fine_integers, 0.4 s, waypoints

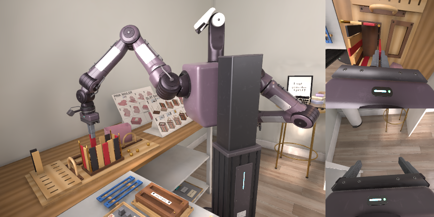R 322 -478 -6, 40 -55 -73, -81 -59 0, 110. L 253 585 163, 0 0 -100, 88 48 0, 5. Base. Camera -721 499 542, 92 -28 -27, -31 -95 -6
32233,-47798,-566,23582,-11999,9334,11000,25256,58496,16275,-16006,-27009,-35,490,0,0,0

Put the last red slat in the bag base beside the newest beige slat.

32244,-47764,-552,23586,-12004,9333,11000,25070,56905,15677,-16025,-27017,49,0,7,-2,-1
